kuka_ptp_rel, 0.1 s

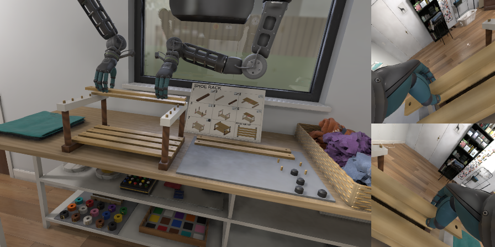R joints -46 106 -56 132 -62 -60 147, 108 -411 251, 1 1 -100, 100 0 1, 35, tips 15 22 124, 21 72 125, 4 72 125, -13 72 122. L joints -3 -2 -94 100 -41 -101 84, 110 -161 252, 1 0 -100, -100 2 -1, 35, tips 15 -22 124, 21 -71 125, 4 -72 125, -13 -72 122. Torso joints 709. Base. Camera 988 116 426, -94 -17 -31, -21 98 8

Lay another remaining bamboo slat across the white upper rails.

R: PTP_REL {A1 0.04, A2 -0.39, A3 0.21, A4 -0.93, A5 -0.24, A6 0.56, A7 0.42}
R: GRIP(19.8)
L: PTP_REL {A1 -0.85, A2 -0.42, A3 0.82, A4 -1.06, A5 -0.76, A6 1.14, A7 -0.27}
L: GRIP(20.1)
